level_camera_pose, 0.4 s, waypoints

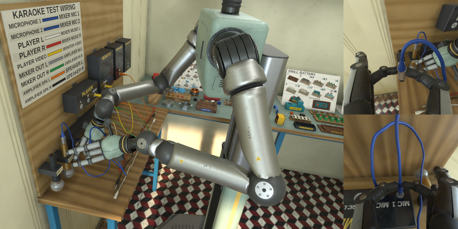R -313 700 889, -35 94 0, -9 -4 -99, 7, tips 0 -14 130, 23 78 145, 0 10 132, -23 79 145. L -243 539 695, -89 37 27, 33 13 93, 13, tips 0 18 128, 23 -83 144, 0 -12 131, -23 -78 145. Base. Camera 821, 4 48 88, 100 -9 0
R422675472465594500491496401007t500500500i500500500m500500500r500500500 L439635424411537527533513593013t500500500i500500500m500500500r500500500 B500500500

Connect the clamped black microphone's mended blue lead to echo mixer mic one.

R418675473465594499492496400000t500516489i500499500m500475482r500499500 L439635424411537527533512593000t500491496i500495497m500516490
